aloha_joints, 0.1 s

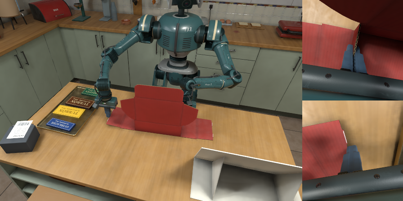R joints 67 32 -64 59 66 -91 17, 585 -288 22, -1 -2 -100, 9 -100 2, 0. L joints 58 26 -62 89 42 -89 55, 570 125 52, 38 2 -92, 6 -100 0, 2. Torso joints 420. Base. Camera 1299 158 778, -75 -21 -63, -27 96 0
[1.021, 0.448, -1.076, 1.553, 0.740, -1.547, 0.961, 0.02, 1.164, 0.566, -1.125, 1.032, 1.151, -1.589, 0.300, 0.00, 0.420, 0.000, 0.000, 0.000]

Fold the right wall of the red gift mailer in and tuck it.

[1.016, 0.443, -1.078, 1.539, 0.748, -1.538, 0.950, 0.00, 1.171, 0.574, -1.089, 1.041, 1.197, -1.604, 0.290, 0.00, 0.420, 0.000, 0.000, 0.000]
